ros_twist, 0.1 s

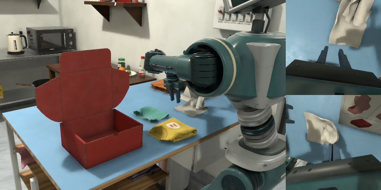R 445 -313 104, 2 17 -99, 44 -88 -14, 2. L 499 -135 68, 0 -22 -98, -100 -1 0, 34. Base. Camera -428 869 570, 72 -60 -33, -63 -78 3

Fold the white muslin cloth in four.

right_twist: {linear: {x: 0.000, y: 0.000, z: 0.000}, angular: {x: 0.00, y: 0.00, z: 0.00}}
right_gripper: {position: 0.000}
left_twist: {linear: {x: 0.032, y: -0.068, z: -0.051}, angular: {x: -0.11, y: -0.01, z: -0.13}}
left_gripper: {position: 0.034}
cmd_vel: {linear: {x: 0.000, y: 0.000}, angular: {z: 0.00}}
